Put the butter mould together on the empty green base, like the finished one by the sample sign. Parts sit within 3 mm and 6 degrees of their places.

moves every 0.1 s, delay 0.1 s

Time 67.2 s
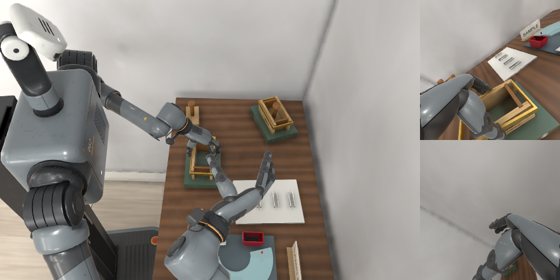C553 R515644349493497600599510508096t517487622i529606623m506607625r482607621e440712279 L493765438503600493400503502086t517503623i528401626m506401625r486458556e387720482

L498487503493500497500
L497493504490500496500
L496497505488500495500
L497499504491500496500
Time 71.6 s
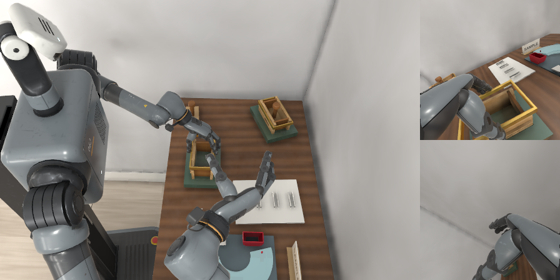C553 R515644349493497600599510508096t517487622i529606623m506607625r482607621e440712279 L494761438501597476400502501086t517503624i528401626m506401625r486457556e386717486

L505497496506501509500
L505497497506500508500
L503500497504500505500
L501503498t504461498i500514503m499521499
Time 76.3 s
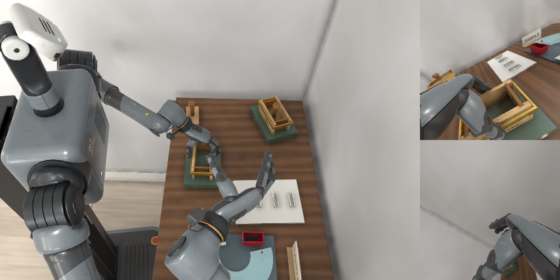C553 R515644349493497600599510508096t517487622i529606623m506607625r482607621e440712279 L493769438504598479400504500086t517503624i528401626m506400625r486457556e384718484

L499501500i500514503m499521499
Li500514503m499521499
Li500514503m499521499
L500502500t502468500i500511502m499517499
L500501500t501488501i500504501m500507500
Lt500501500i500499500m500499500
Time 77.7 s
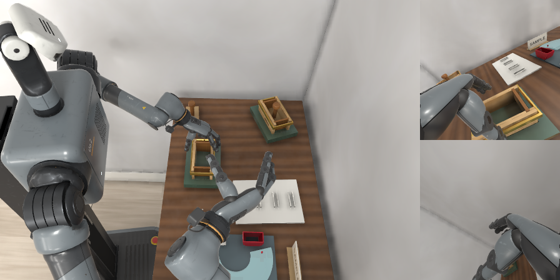C553 R515644349493497600599510508096t517487622i529606623m506607625r482607621e440712279 L492759445507598479401505490096t517513622i529397625m506394625r487459561e378714485

L486491560500471498500i500497499r500500504e466495482
L486495562500470498500e472498480
L487498562501470498500i500497499
L487501562502470498500r500500501
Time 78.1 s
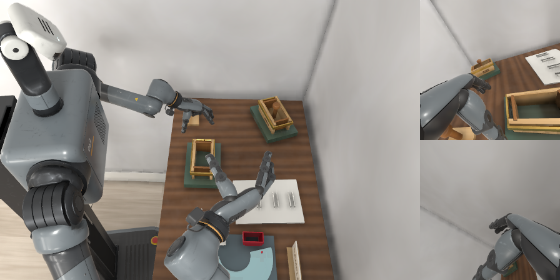C553 R515644349493497600599510508096t517487622i529606623m506607625r482607621e440712279 L487755471519597484414508449096t517513622i529395624m506393625r487460566e366714477

L487504561502470498500
L487507559502470499500e501513480
L489510548502476499500
L493512535502483499500
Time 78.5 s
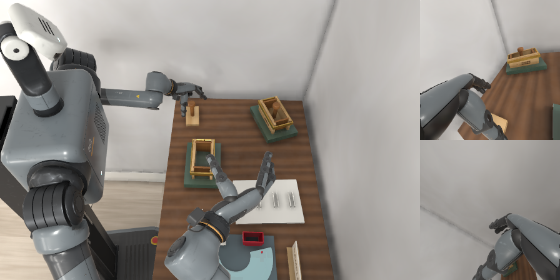C553 R515644348493497600599510508096t517487622i529606623m506607625r482607621e440712279 L481757497526596495444511418096t517513622i529394623m506393625r487460567e365718468

L497512519501491500500
L499509506
L500504500501499500500
hold
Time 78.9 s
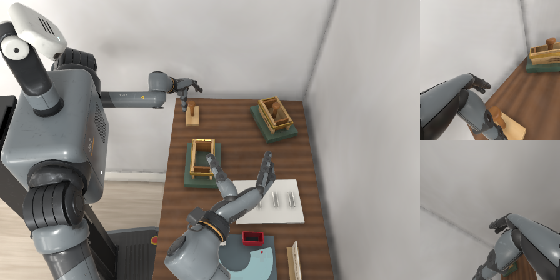C553 R515644349493497600599510508096t517487622i529606623m506607625r482607621e440712279 L480761504527596499454512412096t517513622i529394623m506393625r487460567e366720466

hold
hold
L499503500t500498501i500502501m500502500
L498506500t500493501i499507501m500508499
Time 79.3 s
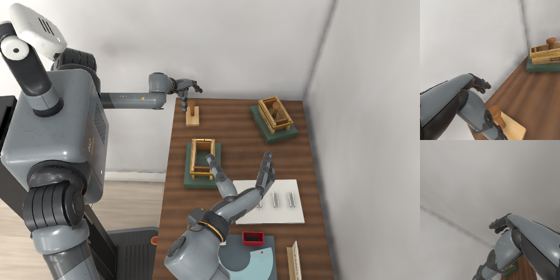C553 R515644349493497600599510508096t517487622i529606623m506607625r482607621e440712279 L480761504527596500454512412096t517513622i529394624m506393625r487460567e366721465

L499509500500499500500t500489501i499511501m500512499
L499511500t500489501i499512501m500511500
L499509500t500487500i499512500m500512500
L500505500t500486500i499511500m500512500
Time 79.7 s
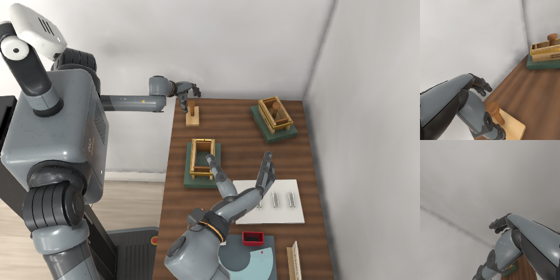C553 R515644349493497600599510508096t517487622i529606623m506607625r482607621e440712279 L479765504527596500455512412076t517500623i528408625m506407625r487460567e366721464

L500503500t500487500i499510500m500512500
Lt500487500i499511500m500512500
Lt500497500i500501500m500501500
L500500500t501487499i500506499m500505499r500500498
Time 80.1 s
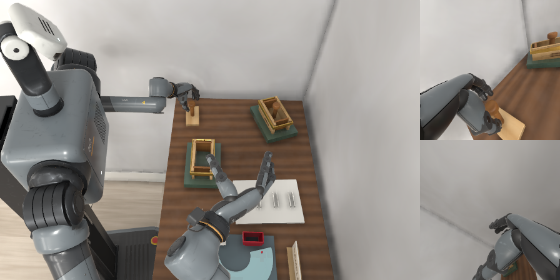C553 R515644349493497600599510508096t517487622i529606623m506607625r482607621e440712279 L479766504527596500455512411048t517485623i527420625m506420625r487460567e366722463

Lt500499500i500503500m500504500r500501500
Lt500497500i500505500m500505500r500500501
Lt499500500i500501500m500501500r500500501
Lt500488498i500506499m500504499r500499498
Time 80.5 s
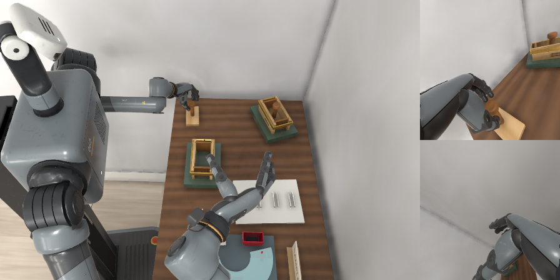C553 R515644349493497600599510508096t517487622i529606623m506607625r482607621e440712279 L479766504527596500455512411041t517481623i526424625m506424624r487460567e366722463

Lt500499500i500504500m500503500r500500499
Lt500497500i500504500m500504500r500500501
Lt500500501i500504500m500504501r500500501
Li500504500m500504500r500500501
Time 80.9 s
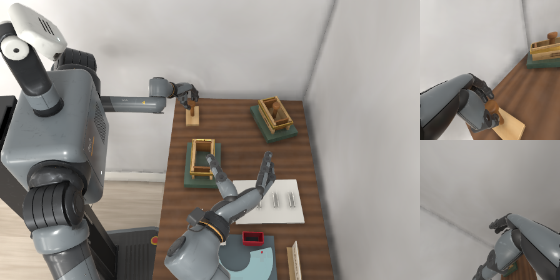C553 R515644349493497600599510508096t517487622i529606623m506607625r482607621e440712279 L479766504527596500455512411032t517477623i526428624m506428624r487460567e366722463

Lt500498500i500504500m500504500
Lt500497500i500504500m500505500
Lt500497500i500504500
Lt500497500i500499500m500505500
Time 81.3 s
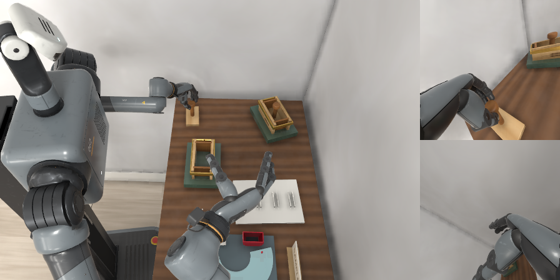C553 R515644349493497600599510508096t517487622i529606623m506607625r482607621e440712279 L479766504527596500455513411025t517474624i525433625m506433625r487460567e366722463

Lt500492498i500504499m500504498r500500499
Lt502479494i499510497m500509496r500500497
Lt503472490i499514496m500512494
L500498500t502478493i499511497m500510496r500500497
L500495501t502477493i499512497m500512496r500500497
L500490501t502477492r500500497
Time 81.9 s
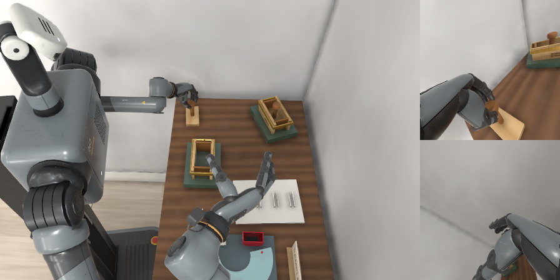C553 R515644349493497600599510508096t517487622i529606623m506607625r482607621e440712279 L479766504527596500455512411022t517472623i525434624m506434624r487460563e366721464

L499486500t503476491i499513496m500513495r500500497e497496505
L500486500t503474491r500500497e497496506
L500489500t504471489i499515495m500515494
L500493500t504468487i499516495m500517493r500499497
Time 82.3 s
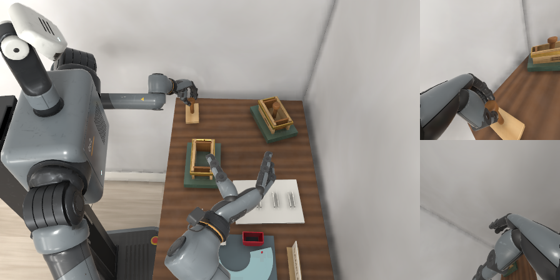C553 R515644349493497600599510508096t517487622i529606623m506607625r482607621e440712279 L479760504527596500455512411021t517472623i525434624m506434624r487460560e366720466

L500497500
Lm500516493
L500499500500500499500r500499499
hold
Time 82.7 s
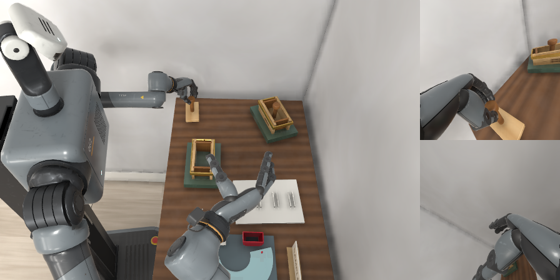C553 R515644349493497600599510508096t517487622i529606623m506607625r482607621e440712279 L479759504527596500455513411021t517472623i525434624m506434624r487459557e366720466

hold
L502489499
L506478496
L518471489500501499500
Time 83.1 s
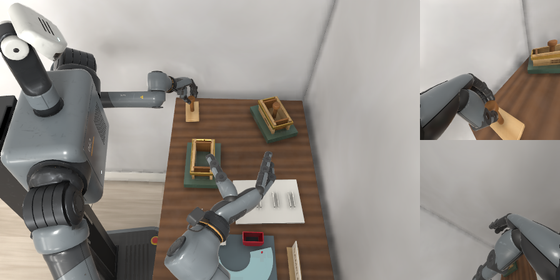C553 R515644349493497600599510508096t517487622i529606623m506607625r482607621e440712279 L480756504528596500455513411021t517471623i525434624m506434624r487458557e367720466

L530468481499501498500e528510513
L537471472499501498500e538513513
L540476465499502498500
L537481457498502498500
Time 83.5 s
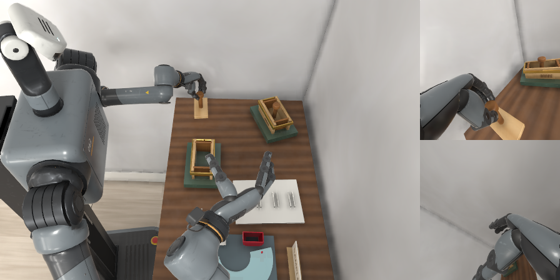C553 R515644349493497600599510508096t517487622i529606623m506607625r482607621e440712279 L493743494530595499454513412021t517471623i525434624m506434624r487458557e382726471

L528486451498502497500
L514490445498502496500e519509488
L501493442498502497500e507507486
L489496442498502497500e496505483
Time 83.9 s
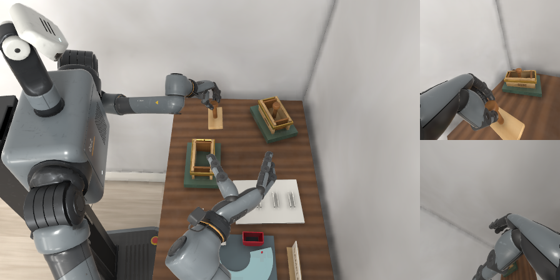C553 R516644349493497600599510508096t517487622i529606623m506607625r482607621e440712279 L503738471534594495453513413021t517471623i525434624m506434624r487458557e392731466

L481499444498502497500e487504483
L477503448498502498500e482502484
L477505454498502498500e482500486
L481507465e484498490
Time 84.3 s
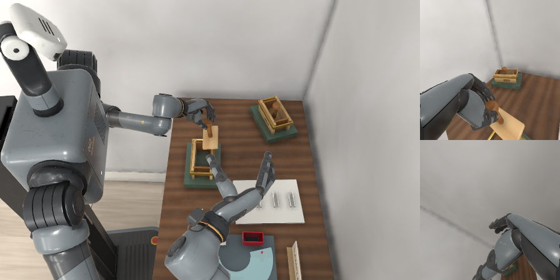C553 R515644349493497600599510508096t517487622i529606623m506607625r482607621e440712279 L495738448538592493451513414021t517472623i525434624m506434624r487458557e385732459

L487509476498501499500e488498494
L493508488
L498506497
L500503501
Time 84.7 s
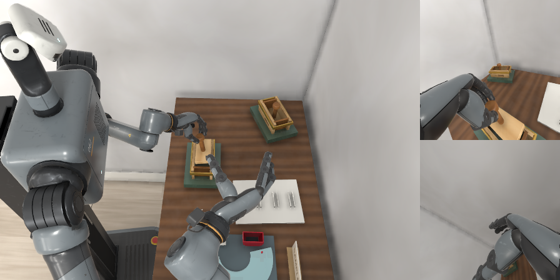C553 R515644349493497600599510508096t517487622i529606623m506607625r482607621e440712279 L490741438539591491450513414021t516472623i525434624m506434624r487458557e382731457

hold
hold
hold
L499501500
L499503502499499500500
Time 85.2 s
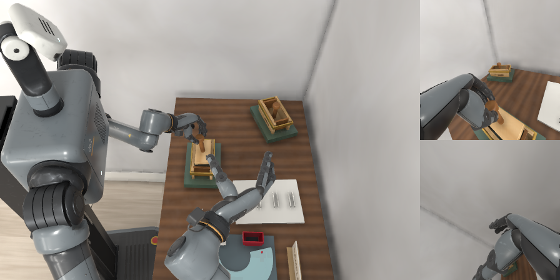C553 R515644349493497600599510508096t517487622i529606623m506607625r482607621e440712279 L490742439539591490450512414021t516472623i525434624m506434624r487458557e381731457

L498504503498499499500
L498505502
L498505501499500499500
L497503502
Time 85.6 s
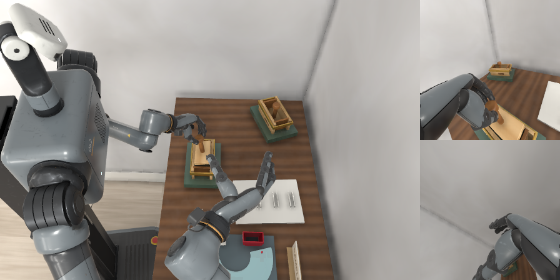C553 R515644349493497600599510508096t517487622i529606623m506607625r482607621e440712279 L490744439540591489451511414021t516472623i525434624m506434624r487458557e379730458

L497501503
L500501502501500501500t505468487r500499500
L503502499503500504500
L504503497503500505500
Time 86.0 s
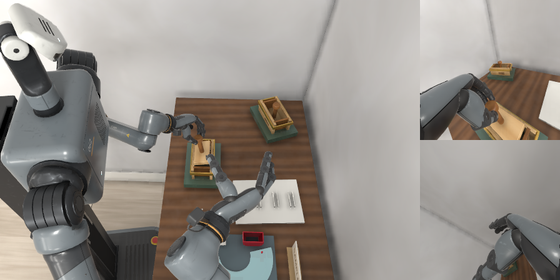C553 R515644349493497600599510508096t517487622i529606623m506607625r482607621e440712279 L489745440539591490451511414021t517472623i525434624m506434624r486457557e380730458

L505503497503500505500
L504503497503501505500
L504502497502501504500
L504503497502500504500
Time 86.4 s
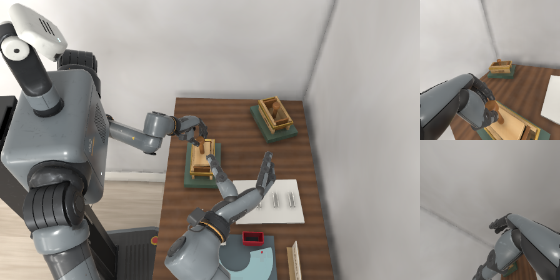C553 R515644349493497600599510508096t517487622i529606623m506607625r482607621e440712279 L491746439532594494449511415021t517472623i525434624m506434624r486457557e385732456

L503503498502500504500
L503503498
L502503499501500501500
L501502499501500501500
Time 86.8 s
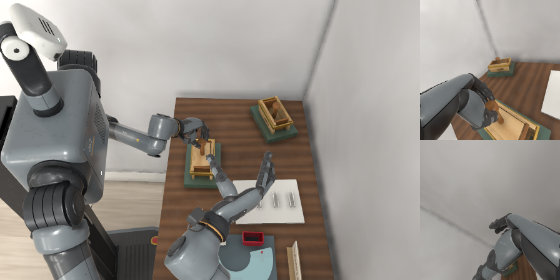C553 R515644349493497600599510508096t517487622i529606623m506607625r482607621e440712279 L492748438528596496449511415021t517472623i525434624m506434624r486457557e388733454

hold
hold
L500507500
L500515500e496497505
